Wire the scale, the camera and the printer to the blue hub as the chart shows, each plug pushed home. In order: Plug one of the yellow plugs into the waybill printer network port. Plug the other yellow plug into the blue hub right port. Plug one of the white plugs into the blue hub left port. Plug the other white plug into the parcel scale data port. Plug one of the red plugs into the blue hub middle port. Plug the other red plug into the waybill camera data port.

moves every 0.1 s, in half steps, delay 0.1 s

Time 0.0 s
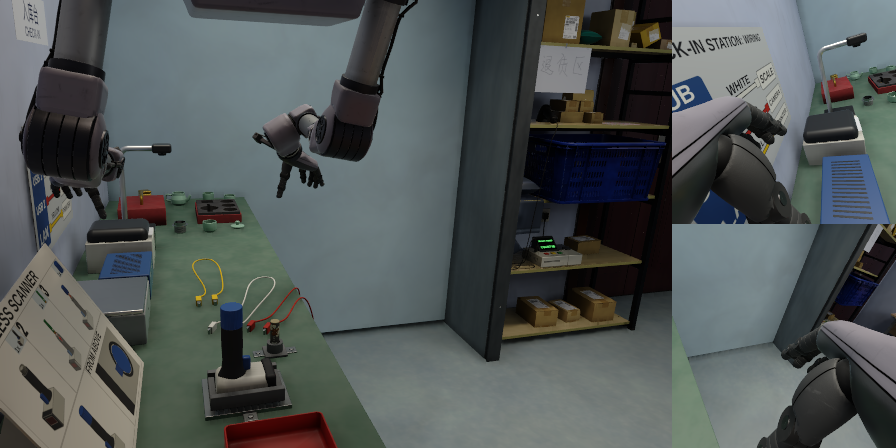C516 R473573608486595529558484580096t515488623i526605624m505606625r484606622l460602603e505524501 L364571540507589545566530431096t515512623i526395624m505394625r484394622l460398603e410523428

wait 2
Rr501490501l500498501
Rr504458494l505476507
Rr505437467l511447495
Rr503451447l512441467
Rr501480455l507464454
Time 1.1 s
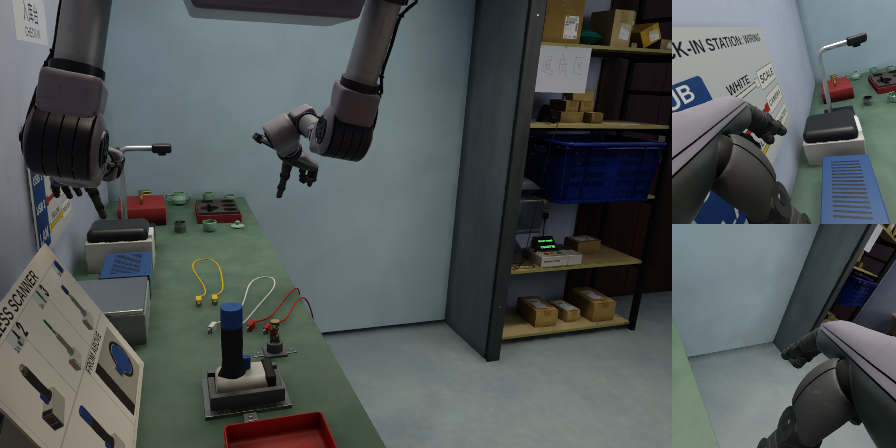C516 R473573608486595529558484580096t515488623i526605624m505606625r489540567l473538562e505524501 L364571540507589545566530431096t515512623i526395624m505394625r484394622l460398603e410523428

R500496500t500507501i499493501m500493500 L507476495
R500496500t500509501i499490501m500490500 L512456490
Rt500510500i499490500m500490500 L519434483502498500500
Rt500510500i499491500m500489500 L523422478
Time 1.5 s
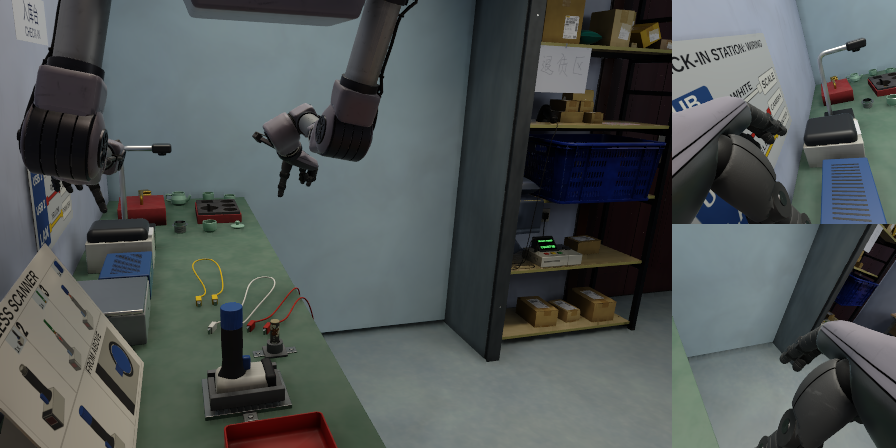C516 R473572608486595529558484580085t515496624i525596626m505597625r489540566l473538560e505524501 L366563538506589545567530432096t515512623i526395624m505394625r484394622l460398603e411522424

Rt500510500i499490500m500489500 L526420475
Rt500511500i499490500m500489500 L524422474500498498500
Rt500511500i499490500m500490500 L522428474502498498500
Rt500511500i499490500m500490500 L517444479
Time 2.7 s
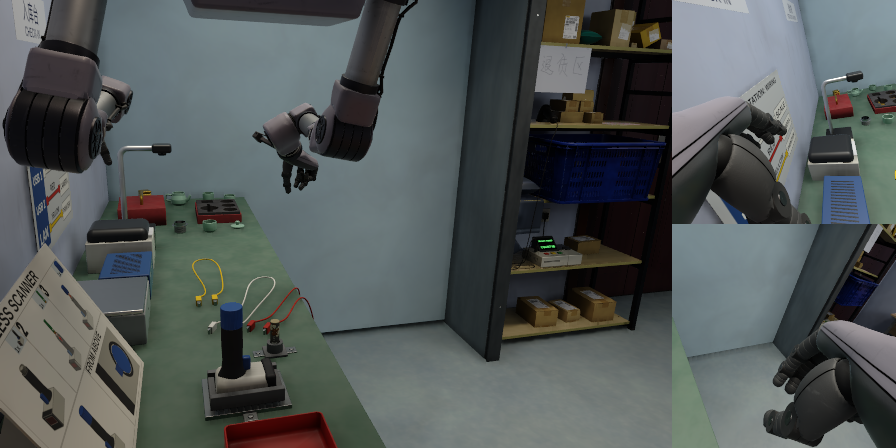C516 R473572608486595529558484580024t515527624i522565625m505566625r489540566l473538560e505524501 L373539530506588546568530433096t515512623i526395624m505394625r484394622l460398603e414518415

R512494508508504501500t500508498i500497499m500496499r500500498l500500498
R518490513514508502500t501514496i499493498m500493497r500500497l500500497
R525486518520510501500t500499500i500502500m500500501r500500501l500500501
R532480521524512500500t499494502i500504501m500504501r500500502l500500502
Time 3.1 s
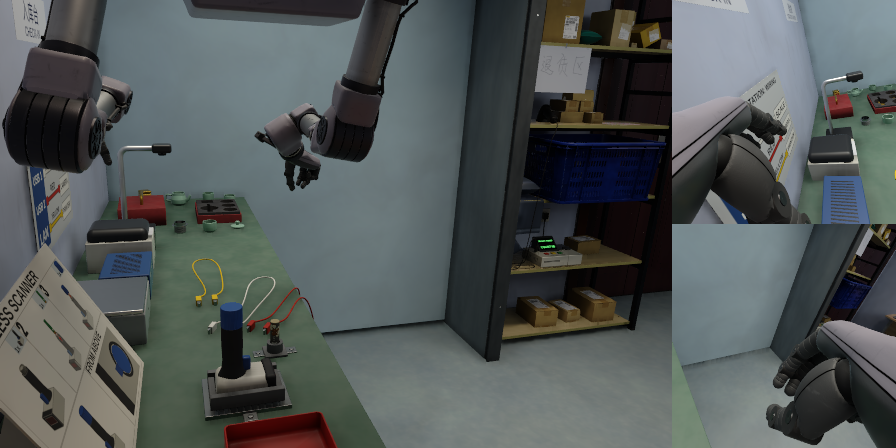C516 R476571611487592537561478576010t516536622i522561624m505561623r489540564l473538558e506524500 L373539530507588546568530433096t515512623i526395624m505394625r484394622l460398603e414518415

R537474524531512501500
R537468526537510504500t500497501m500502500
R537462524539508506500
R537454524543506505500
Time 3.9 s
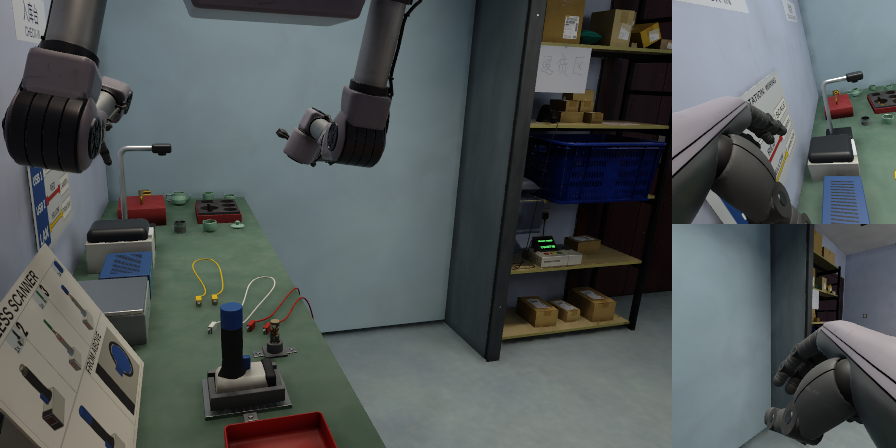C516 R491550622481552584568445549023t515528624i522566625m505566625r489540566l473538560e512526493 L374539530507588546568530433096t515512623i526395624m505394625r484394622l460398603e414518415

R498438500540472510500
R487438496534462509500
R480446489525456506500
R477462482513454504500
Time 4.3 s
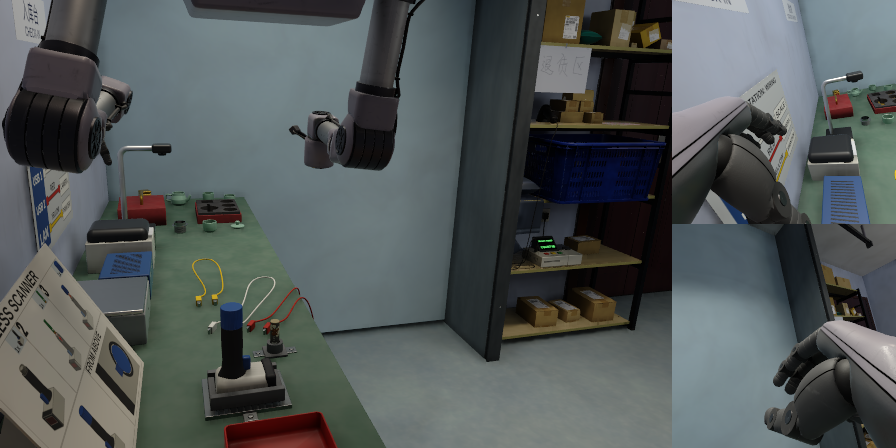C516 R488538621459530586560437550023t515528624i522566625m505566625r489540566l473538560e516527490 L373539530507588546568530433096t515512623i526395624m505394625r484394622l460398603e414518415

R476476476502454502500e518502485
R484488474492458499500e512502486
R489502473482464499500
R502514473473472496500
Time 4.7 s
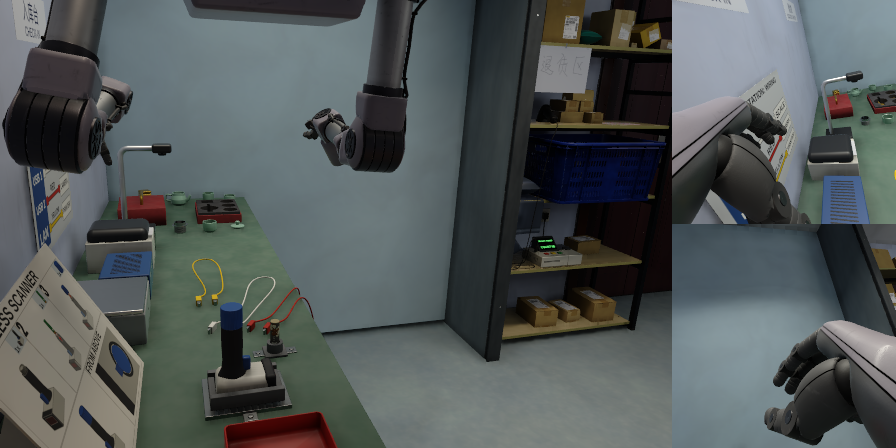C516 R482534615433531568541439568023t515528624i522566625m505566625r489540566l473538560e520528487 L373539530507588546568530433096t515512623i526395624m505394625r484394622l460398603e414518415

R512522474466480493500
R522526476462490492500
R533528478460500492500
R539526481462508492500
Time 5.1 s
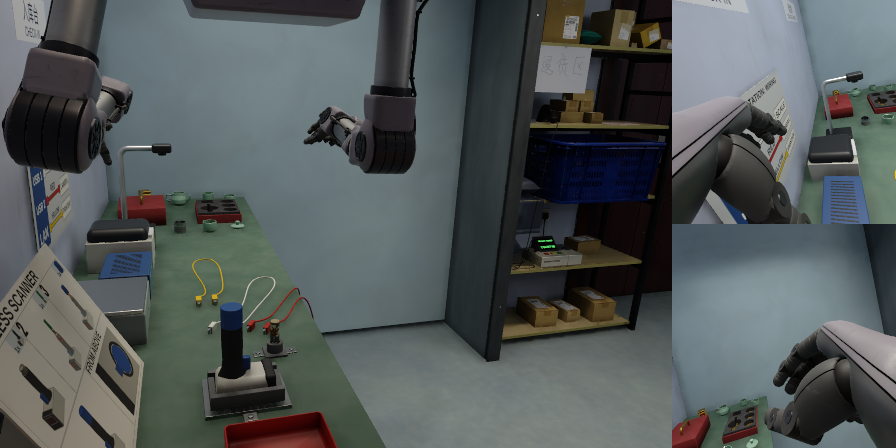C516 R485540609428550548529458586023t515528624i522566625m505566625r489540566l473538560e525528484 L373539530507588546568530433096t515512623i526395624m505394625r484394622l460398603e414518415

R546524482466514493500
R550518486470520493500
R551512487474524492500
R551508489479526493500
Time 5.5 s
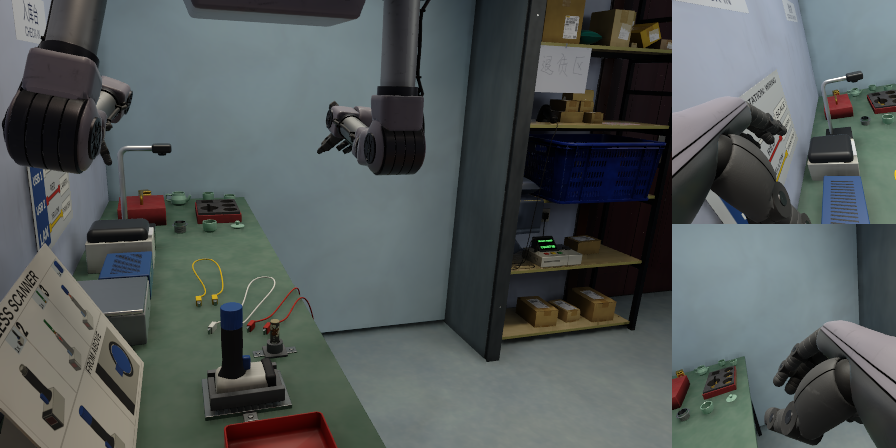C516 R496545605436564542538478590023t515528624i522566625m505566625r489540566l473538560e528527482 L373539530507588546568530433096t515512623i526395624m505394625r484394622l460398603e414518415

R549506490483526495500
R541502493487522496500
R534498494491520497500
R526498496493516497500
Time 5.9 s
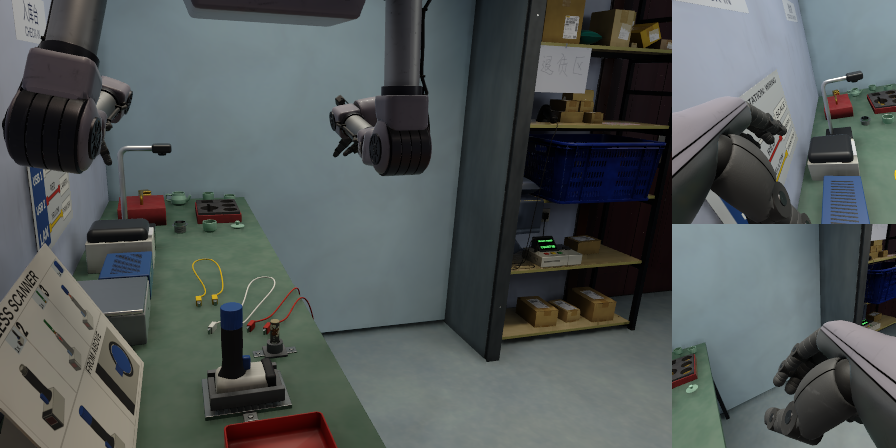C516 R508546603447572545555488583023t515528624i522566625m505566625r489540566l473538560e530527480 L373539530507588546568530433096t515512623i526395624m505394625r484394622l460398603e414518415

R515498495496510499500
R508498499
hold
hold
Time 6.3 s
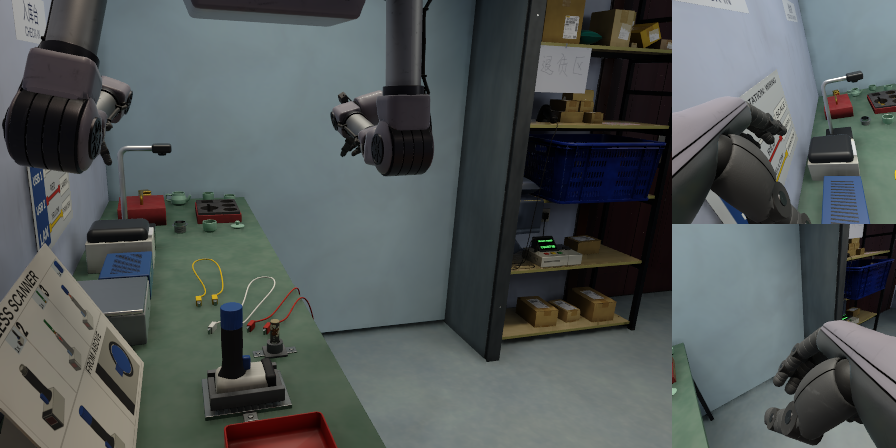C516 R510546602450573546558489581023t515528624i522566625m505566625r489540566l473538560e530527480 L373539530507588546568530433096t515512623i526395624m505394625r484394622l460398603e414518415

hold
B500499502
B499495506
B497491512
B496487517
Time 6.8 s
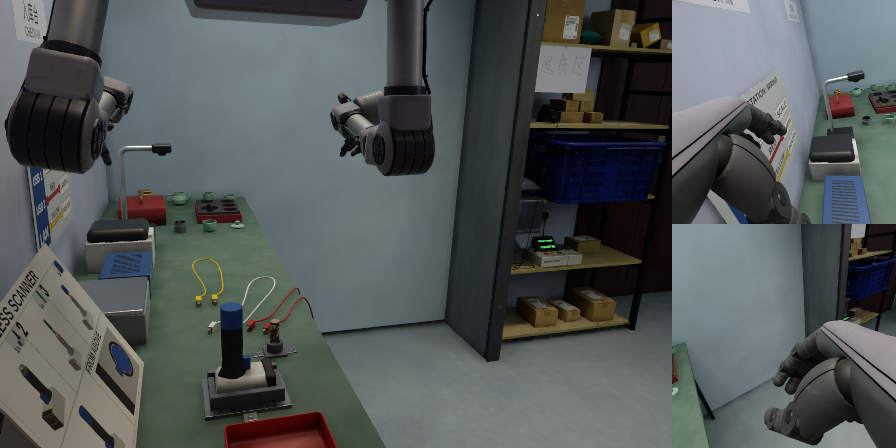C516 R509546603449573545556489582023t515528624i522566625m505566625r489540566l473538560e532527481 L375539527505588547570530435096t515512623i526395624m505394625r484394622l460398603e417518414

B496484522
B495480527
B494476532
B493472537
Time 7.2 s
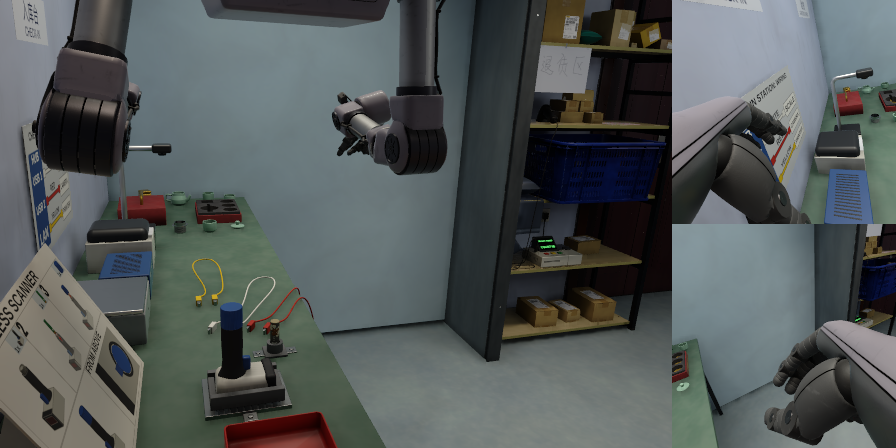C516 R507546606446573541550489586023t515528624i522566625m505566625r489540566l473538560e539527486 L378539520502588547574530440096t515512623i526395624m505394625r484394622l460398603e429518410

B492468542
B491465546
B491462550
B491459554
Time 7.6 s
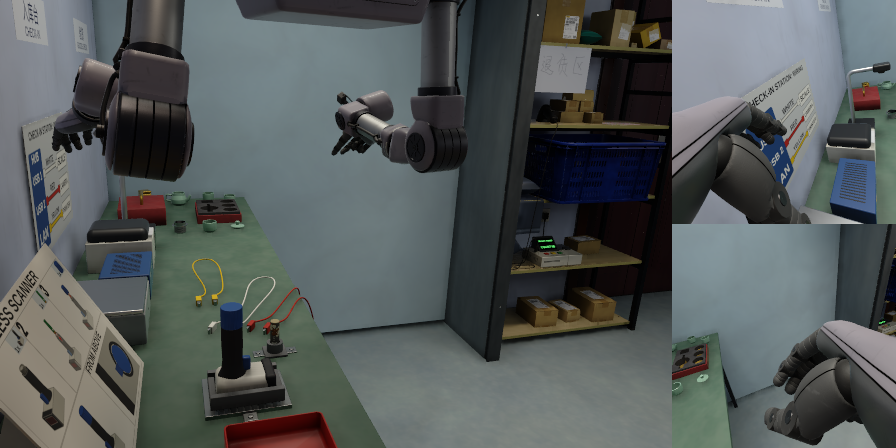C516 R502546610441573533538489592023t515528624i522566625m505566625r489540566l473538560e550527496 L386539507496588547582530451096t515512623i526395624m505394625r484394622l460398603e452518405

R500500500500500500500 B490455559
B489452564
B489450566
B489447570
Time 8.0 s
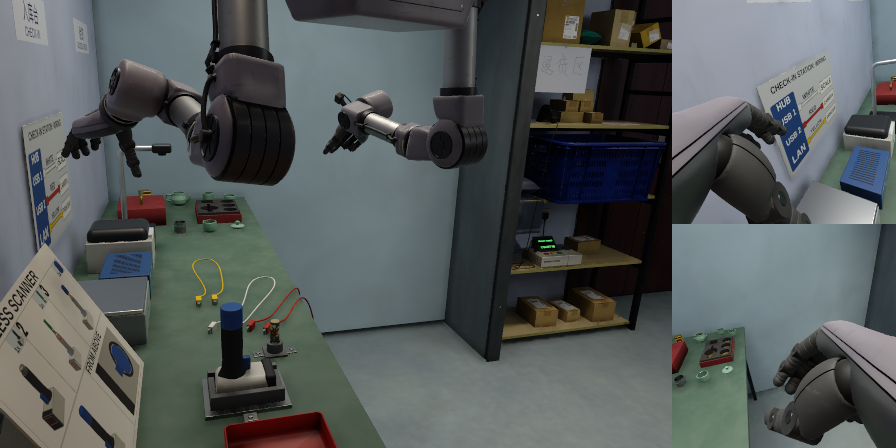C516 R494546615436573521520489597023t515528624i522566625m505566625r489540566l473538560e563527512 L400539492487588545590530467096t515512623i526395624m505394625r484394622l460398603e485518404

B488446572
B488444575
B488442576
B487439580
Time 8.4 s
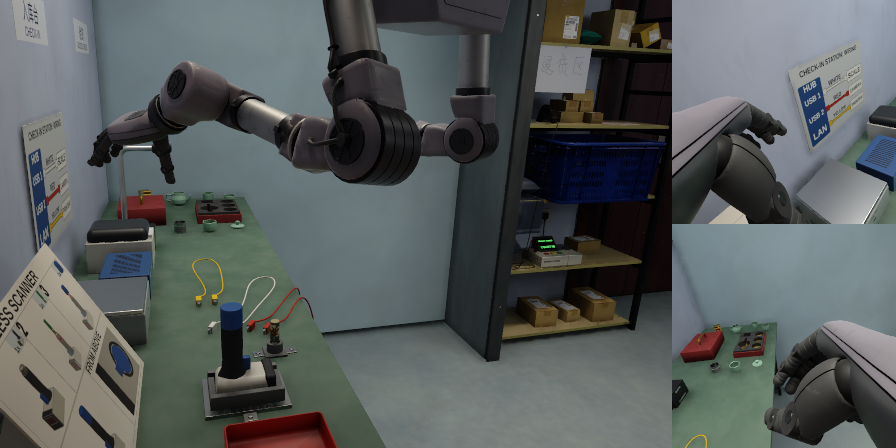C516 R484546619432573506497489599023t515528624i522566625m505566625r489540566l473538560e574527534 L420539478477588541595530488096t515512623i526395624m505394625r484394622l460398603e522518411

B487438581
B487437583
B487436585
B487436584
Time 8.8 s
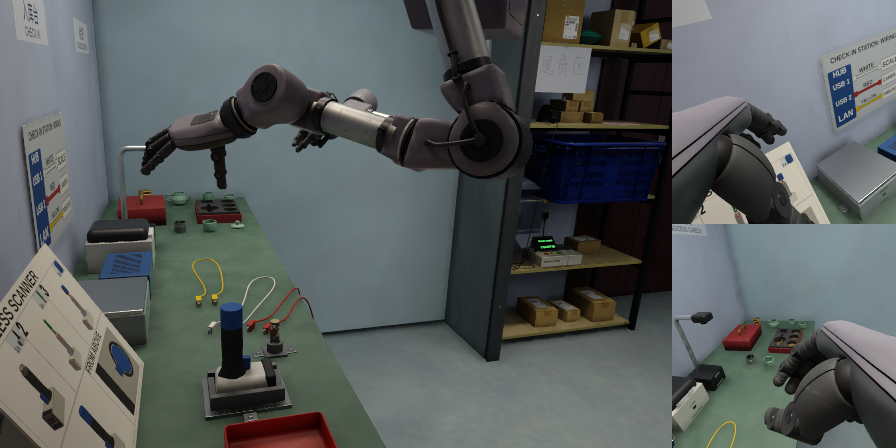C516 R472546620433574489472489595023t515528624i522566625m505566625r489540566l473538560e581527561 L446539468468588534595530512096t515512623i526395624m505394625r484394622l460398603e561518428

B487434587
B487434586
B487435586
B487436585
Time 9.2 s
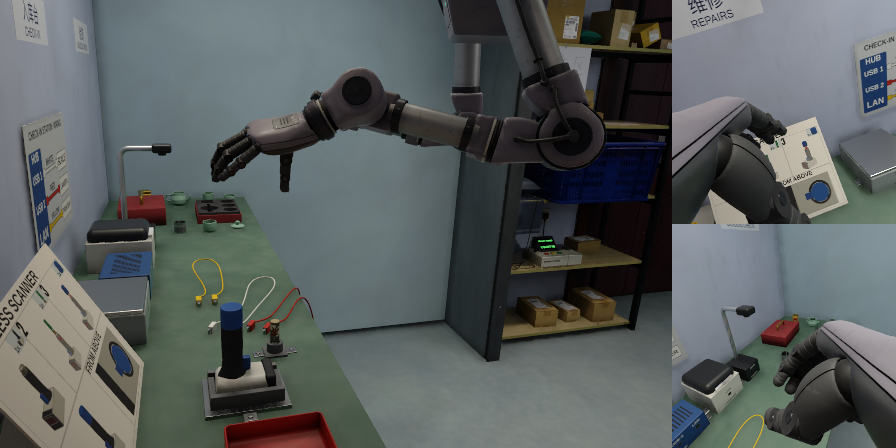C516 R460546618438574472449489585023t515528624i522566625m505566625r489540566l473538560e580527589 L474539464460588524588530537096t515512623i526395624m505394625r484394622l460398603e595518456

B487436585
B487437583
B487437583
B487438582
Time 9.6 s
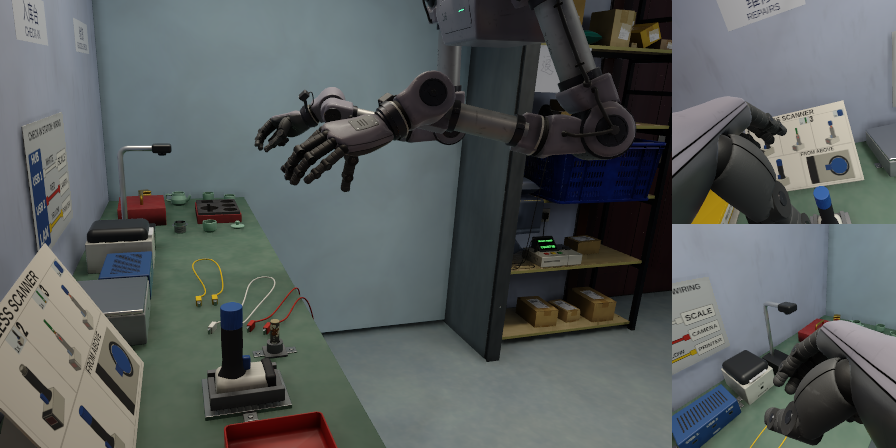C516 R448546613447573457429489569023t515528624i522566625m505566625r489540566l473538560e572527616 L501539468455588513576530558096t515512623i526395624m505394625r484394622l460398603e621518491

B488441577
B488442577
B488445573
B489448569
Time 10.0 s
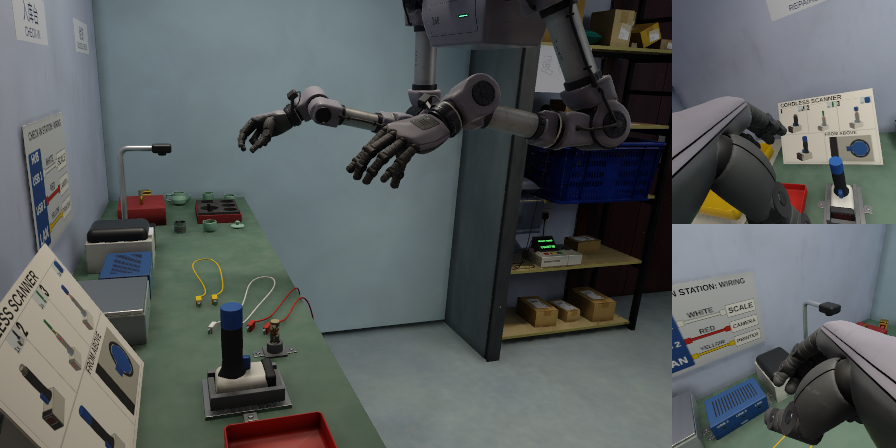C516 R439546606460574445413489548023t515528624i522566625m505566625r489540566l473538560e559527638 L527539479453588501558530575096t515512623i526395624m505394625r484394622l460398603e636518528

B489450566
B489452563
B489454561
B490458556
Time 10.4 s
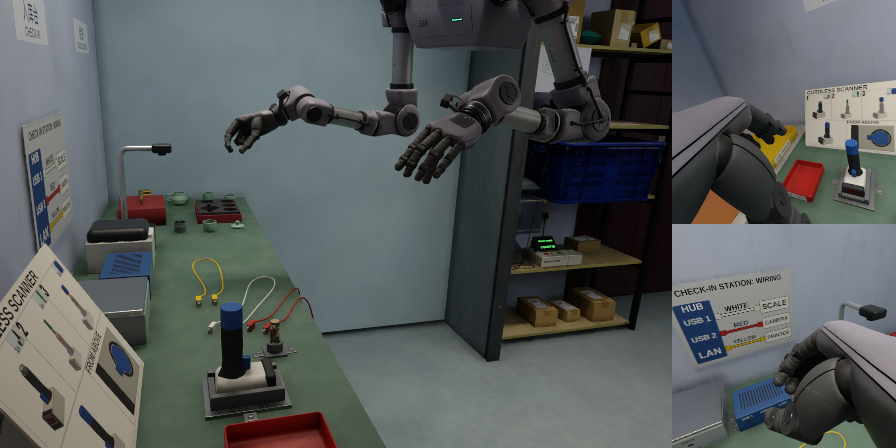C516 R434546600470574439406489533023t515528624i522566625m505566625r489540566l473538560e545527654 L542539490454588493545530584096t515512623i526395624m505394625r484394622l460398603e641518561

B491461552
B492465547
B492468543
B493471539
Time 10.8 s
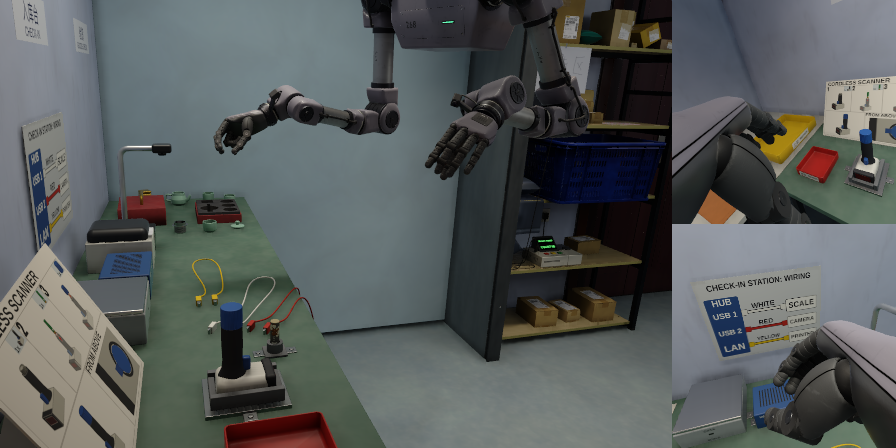C516 R430546594479573435402489519023t515528624i522566625m505566625r489540566l473538560e532527663 L554539501455588486532530590096t515512623i526395624m505394625r484394622l460398603e641518585

R500500500 B494474534
B495478528
B495483523
B496487518
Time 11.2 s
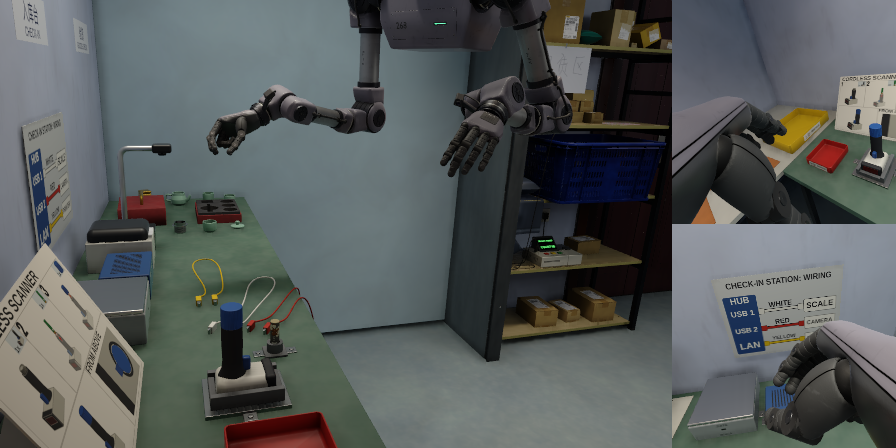C516 R428546590485573434401489510023t515528624i522566625m505566625r489540566l473538560e524527668 L559539508456588482524530592096t515512623i526395624m505394625r484394622l460398603e639518601

B497490513
B498494508
hold
hold
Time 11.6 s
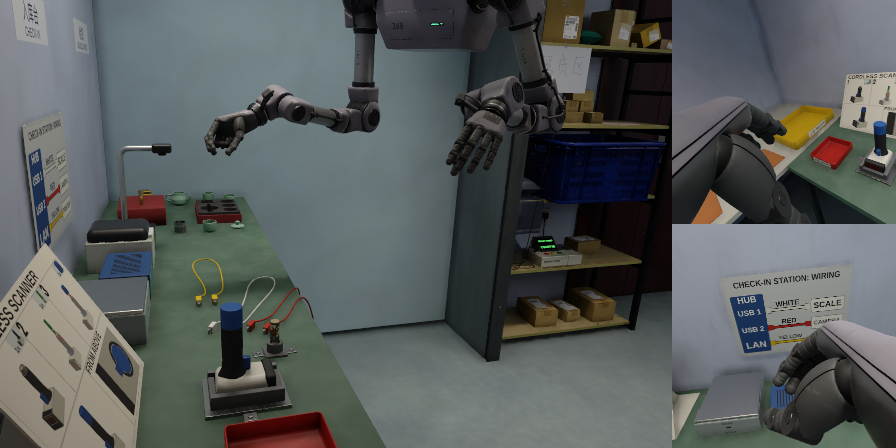C516 R428546589487573433401489507023t515528624i522566625m505566625r489540566l473538560e521527670 L561539511457588481521530593096t515512623i526395624m505394625r484394622l460398603e638518605

hold
hold
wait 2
R500506500 L500506500
R500514500e500514500 L500514500e500514500
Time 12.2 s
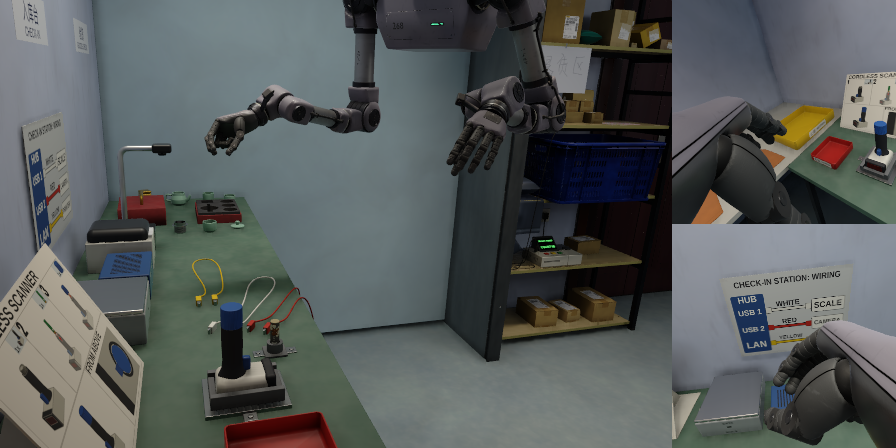C516 R428546588487573433401489507023t515528624i522566625m505566625r489540566l473538560e521527670 L561539511457588481521530593096t515512623i526395624m505394625r484394622l460398603e638518605

R500522500e500526500 L500522500e500526500
R500530500e500536500 L500530500e500536498
R500538500e500538500 L500538500e500538500
R500548500e500542500 L500548500e500542502
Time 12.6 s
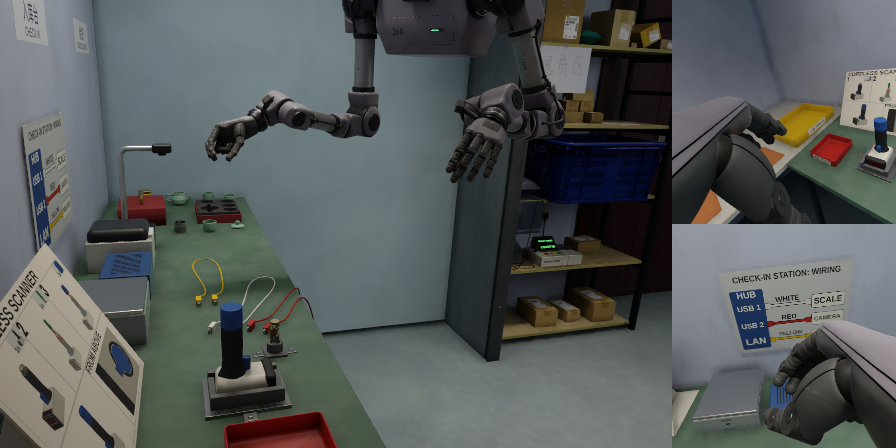C516 R428552588487573433401489507023t515528624i522566625m505566625r489540566l473538560e521534670 L561545511457588481521530593096t515512623i526395624m505394625r484394622l460398603e638525605

R500552500e502540502 L500552500e499540504
R500548500e500540500 L500548500e498540502
R500542500e500542500 L500542500e500540500
R500538500e500542500 L500538500e502540500
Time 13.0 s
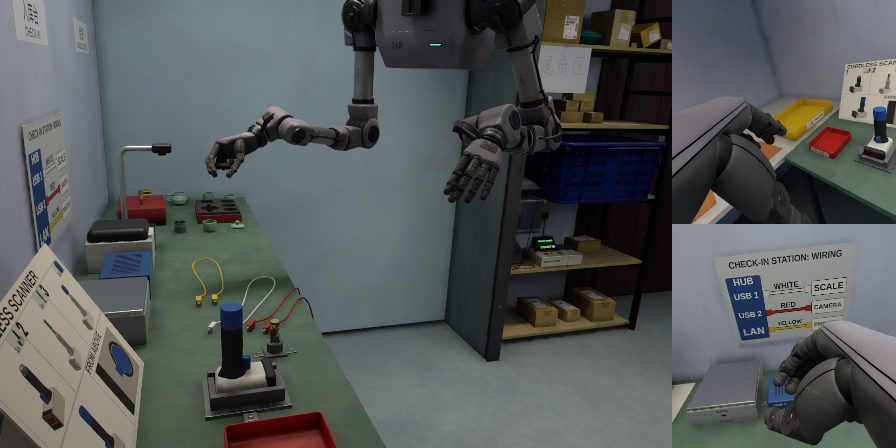C516 R428563588487573433401489507023t515528624i522566625m505566625r489540566l473538560e521543670 L561556511457588481521530593096t515512623i526395624m505394625r484394622l460398603e638534606

R500540500e500540500 L500540500e500540500
R500540500e500540500 L500540500e500540500
R500536500e500538500 L500536500e500538500
R500538500e500538500 L500538500e500538500
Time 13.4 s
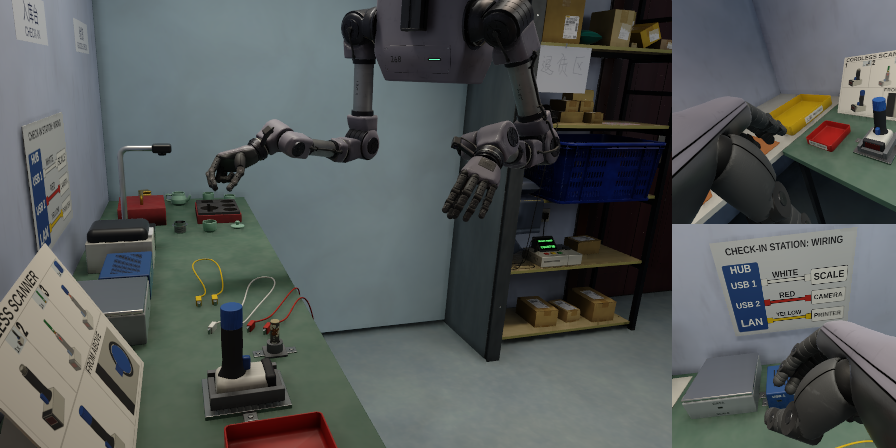C516 R428572588487573433401489507023t515528624i522566625m505566625r489540566l473538560e521552670 L561565511457588481521530593096t515512623i526395624m505394625r484394622l460398603e638542606

R500540500e500540500 L500540500e500540500
R500538500e500540500 L500538500e500540500
R500536500e500540500 L500536500e502540500
R500542500e500542500 L500542500e500542500
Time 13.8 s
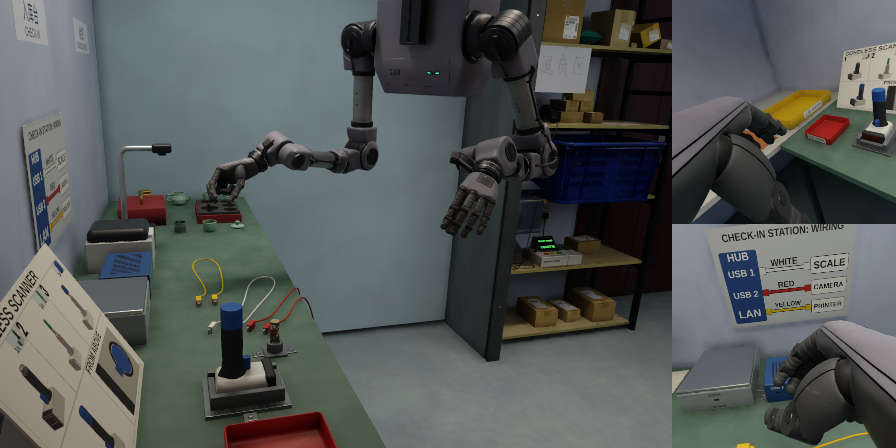C516 R428580588487573433401489507023t515528624i522566625m505566625r489540566l473538560e521561670 L561573511457588481521530593096t515512623i526395624m505394625r484394622l460398603e638551606

R500544500e500540500 L500544500e500540500
R500540500e500540500 L500540500e500540500
R500540500e500540500 L500540500e500540500
R500538500e500540500 L500538500e502540500
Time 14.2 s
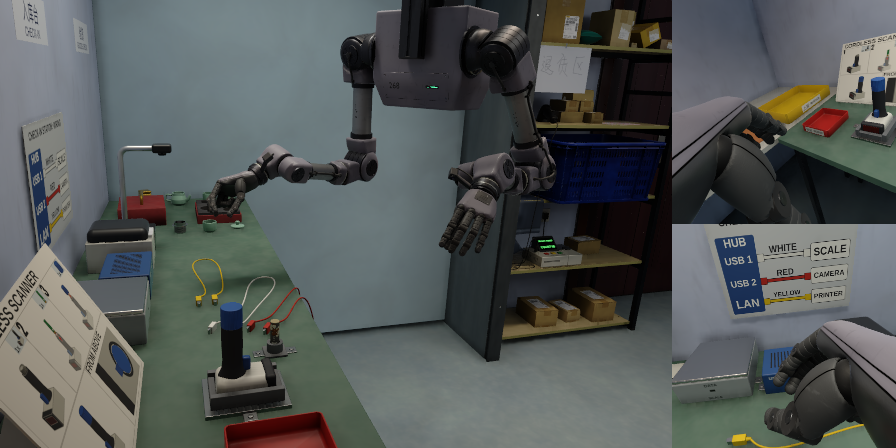C516 R428589588487573433401489507023t515528624i522566625m505566625r489540566l473538560e521569670 L561582511457588481521530593096t515512623i526395624m505394625r484394622l460398603e638560606

R500538500e500540500 L500538500e500540500
R500538500e500542500 L500540500e500542500
R500540500e500542500 L500540500e500542500
R500540500e500540500 L500540500e500540500
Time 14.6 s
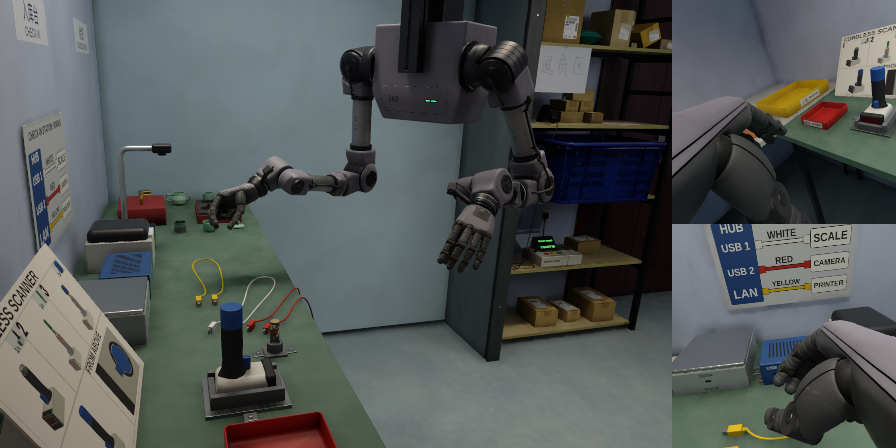C516 R428597588487573433401489507023t515528624i522566625m505566625r489540566l473538560e521578670 L561591511457588481521530593096t515512623i526395624m505394625r484394622l460398603e638569606

R500542500e500540500 L500542500e500540500
R500542500e500542500 L500540500e500540500
R500538500e500540500 L500538500e502540500
R500536500e500542500 L500538500e502542498
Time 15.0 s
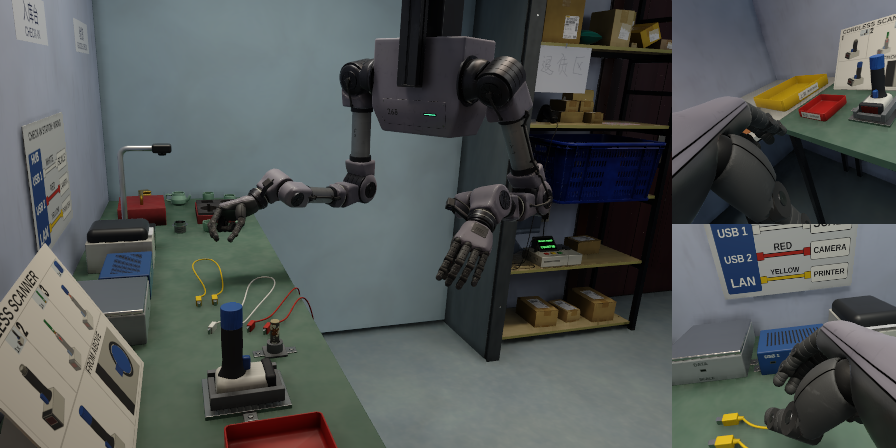C516 R428607588487573433401489507023t515528624i522566625m505566625r489540566l473538560e521587670 L561600511457588481521530593096t515512623i526395624m505394625r484394622l460398603e638578606

R500528500e500542498 L500528500e501542496
R500520500e500530498 L500520500e502530498
R500510500e500512500 L500510500e500512500
hold
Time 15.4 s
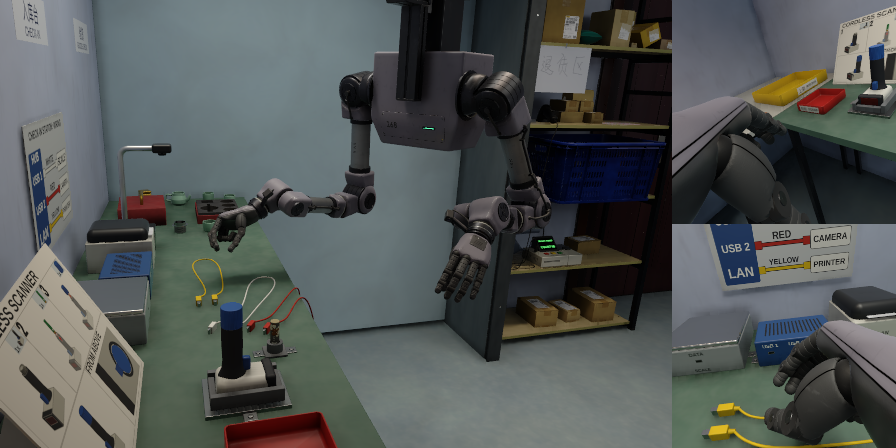C516 R428612588487573433401489507023t515528624i522566625m505566625r489540566l473538560e521594670 L561605511457588481521530593096t515512623i526395624m505394625r484394622l460398603e638584605

hold
hold
R493506485500494500500
R485510468500488500500
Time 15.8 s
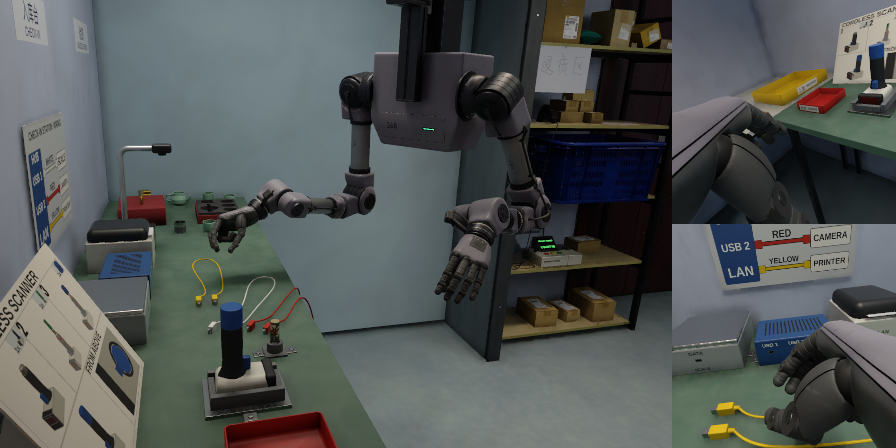C516 R427613587488573433401489505023t515528624i522566625m505566625r489540566l473538560e520594669 L562605511457588481521530593096t515512623i526395624m505394625r484394622l460398603e638584605

R473520448500480500500
R467532435500472500500
R464540433500472500500
R470542440500476500500
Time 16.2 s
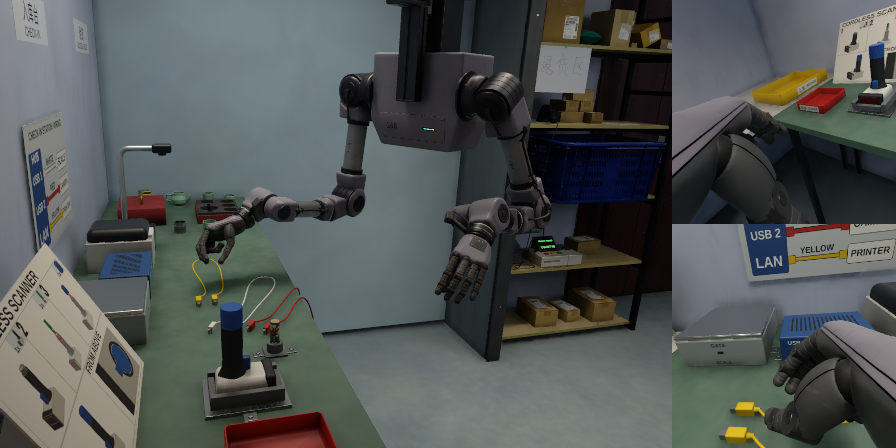C516 R421619574500573432401489488023t515528624i522566625m505566625r489540566l473538560e509594662 L561605511457588481521530593096t515512623i526395624m505394625r484394622l460398603e638584605

R479534459500484500500
R488522476500490500500
R496512490
R500504498
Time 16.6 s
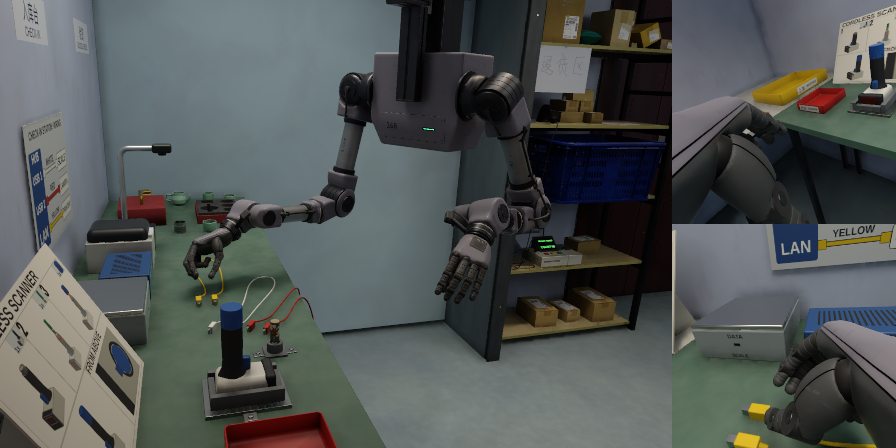C516 R418624568506573432403489479023t515528624i522566625m505566625r489540566l473538560e503593657 L561605511457588481521530593096t515512623i526395624m505394625r484394622l460398603e638584605

hold
hold
R499506492504500501500
R499514482511500502500
R497522472515502506500
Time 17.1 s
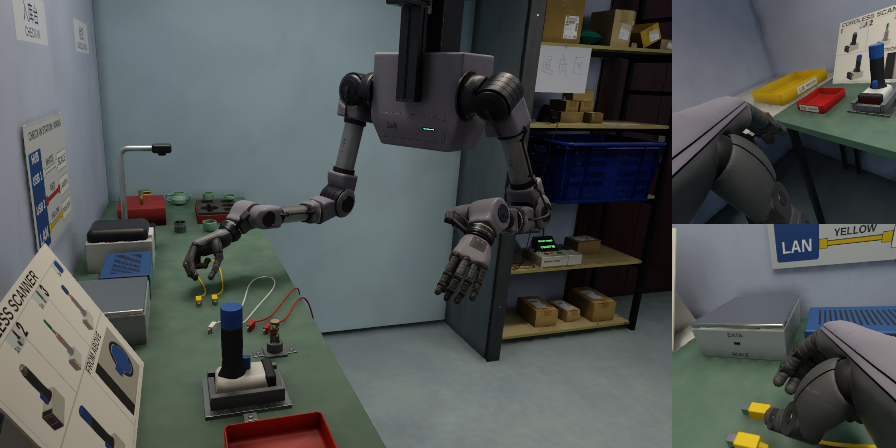C516 R418625567506575434403489479023t515528624i522566625m505566625r489540566l473538560e503592654 L561605511457588481521530593096t515512623i526395624m505394625r484394622l460398603e638584605

R496528466517504507500
R499532470515502506500
R500532476513502504500
R499528484509502503500
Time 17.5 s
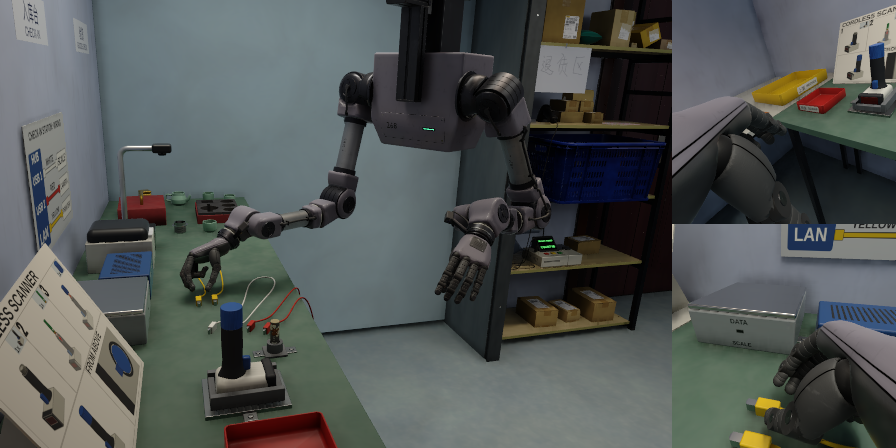C516 R418633561502583444403488479023t515528624i522566625m505566625r489540566l473538560e504591644 L561605511457588481521530593096t515512623i526395624m505394625r484394622l460398603e638584605

R500522490
R501516496502500500500
R500510500
R500506500
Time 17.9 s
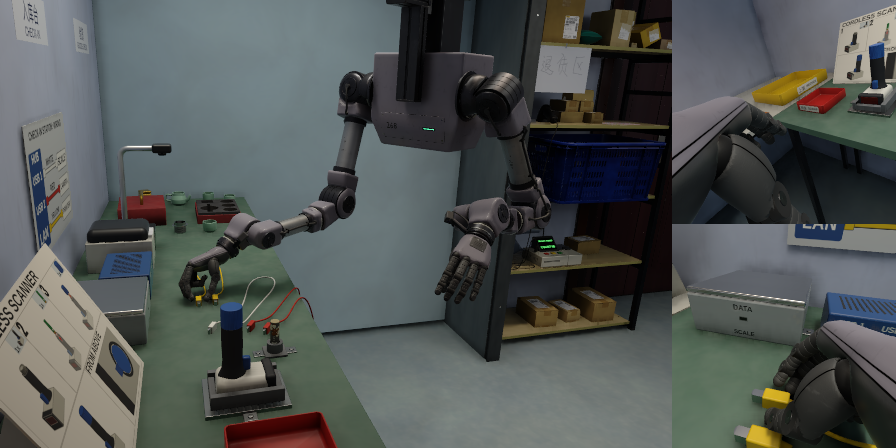C516 R418636559501584446403488479023t515528624i522566625m505566625r489540566l473538560e503590642 L561605511457588481521530593096t515512623i526395624m505394625r484394622l460398603e638584605

hold
Rt499500500
hold
Rt499502500m500499500
Rt499505500i500497500m500496500
hold
Rt500504500i500496500m500496500
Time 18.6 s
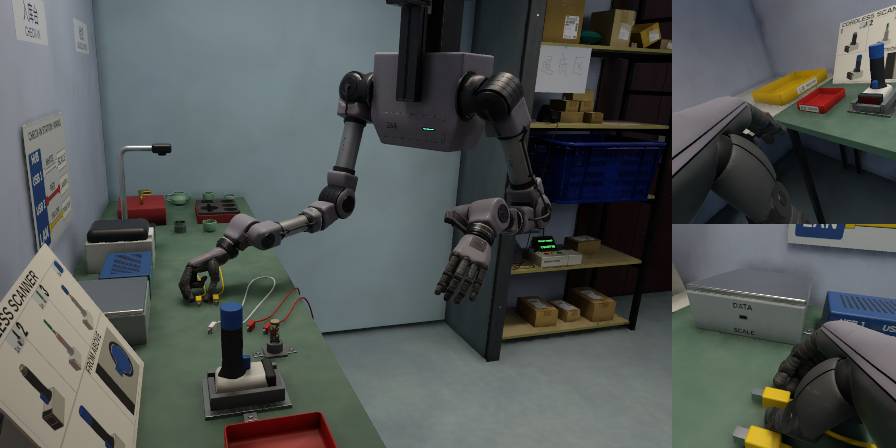C516 R417636559501584446403488479018t515531624i522564625m505564625r489540566l473538560e503590642 L561605511457588481521530593096t515512623i526395624m505394625r484394622l460398603e638584605

Rt500504500i500496500m500496500
Rt500504500i500496500m500496500
Rt500502500i500496500m500495500
Rt500499500i500501500m500495500
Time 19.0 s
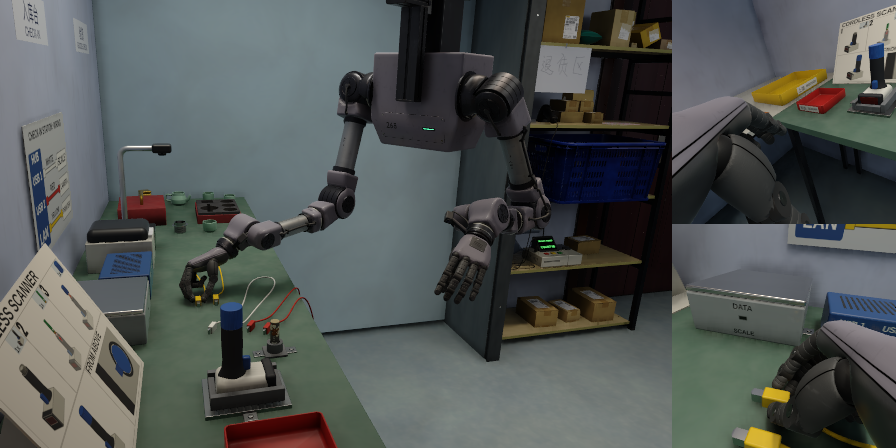C516 R417636559501584446403487479012t515534625i522561625m505562625r489540566l473538560e503590642 L561605511457588481521530593096t515512623i526395624m505394625r484394622l460398603e638584605

Rt501508498i500497499m500497499
Rt503524491i499490496m500491495r500500498l500500498
Rt505536482i499482493m500485491r500500497
Rt505538479i498479491m500482490r500500497l500500497
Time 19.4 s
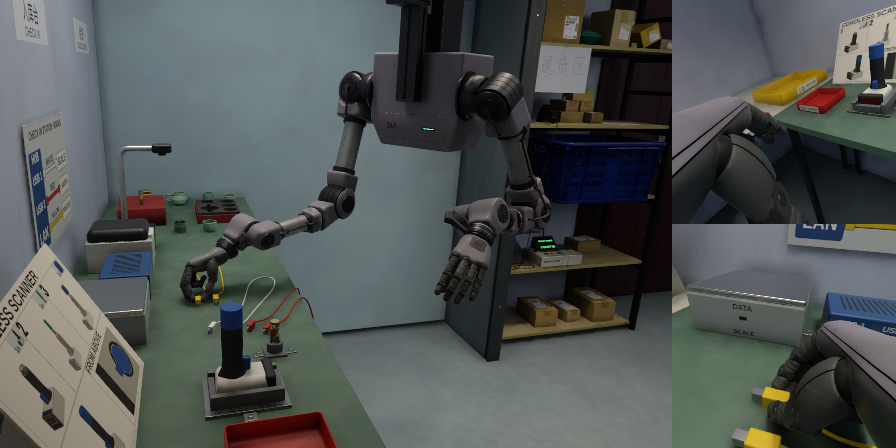C516 R417636559501584446403487479009t515536624i522560625m505560625r489540565l473538559e503590642 L561605511457588481521530593096t515512623i526395624m505394625r484394622l460398603e638584605

R502502502t505536480r500500497
R502494502500502498500r500500497l500500498
R503482504497504496500t505533483i498481492m500483492r500500497l500500498
R499462508492506489500t504525489i499485494m500487494r500500497l500500498
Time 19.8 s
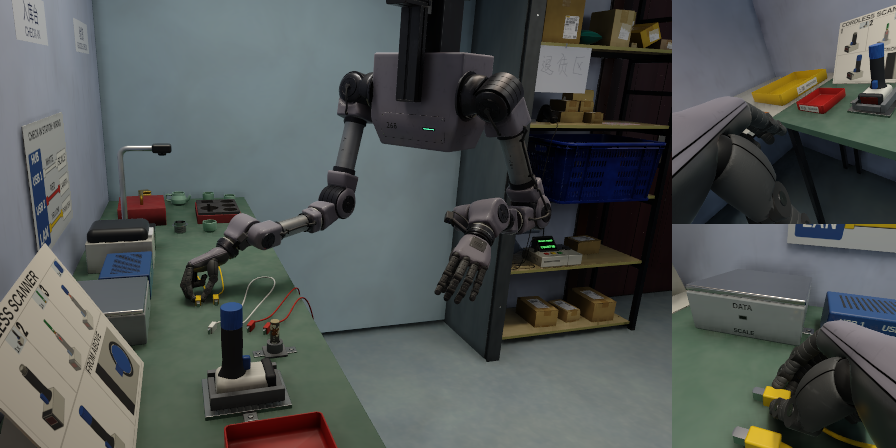C516 R418635559501584445403488480008t514538624i522560625m505560625r489540561l473538556e504591642 L561605511457588481521530593096t515512623i526395624m505394625r484394622l460398603e638584605

R497446517489510482500r500501497l500500498
R496442527486512478500t504527488i499484494m500486494r500501497l500501498
R499448531484512476500l500501498
R500460526487510480500t505531485i499482493m500484492r500501499l500501498
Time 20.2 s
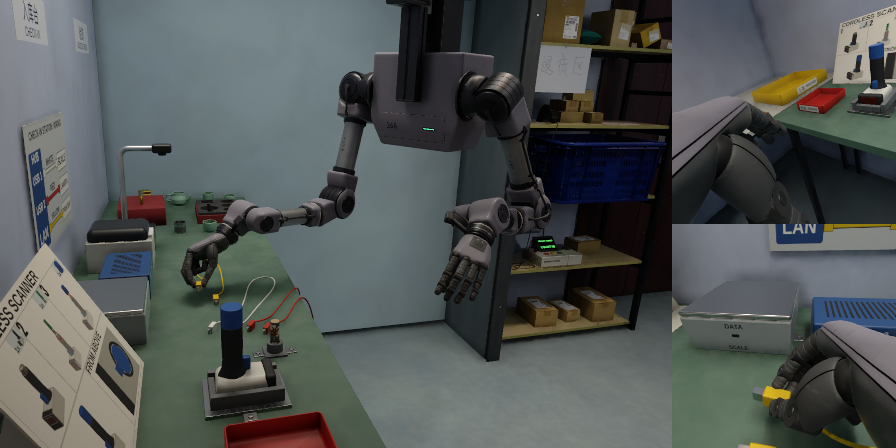C516 R418624563507578437401500488008t514537624i522560625m505560625r488541557l473538553e502592648 L561605511457588481521530593096t515512623i526395624m505394625r484394622l460398603e638584605

R499474518492508487500t506535482i498480492m500483491
R499488508495504493500t505533483i498481492r500501499l500501499
R500498502t504526488i499485494m500487494r500501499l500501499
Rr500501499
